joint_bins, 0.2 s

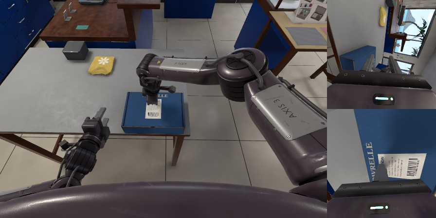R joints 83 -7 -116 53 -58 -6 65, 585 50 88, 28 0 -96, -96 1 -28, 0. L joints -1 68 -68 130 61 -30 -55, 430 237 191, 94 -2 -34, 34 -1 94, 44. Torso joints 842. Base. Head 0 57. Camera 123 2 720, 54 0 -84, 0 -100 0

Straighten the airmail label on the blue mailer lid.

127 123 127 116 128 133 122 0 128 128 128 128 128 128 128 102 128 128 128 128 128 128
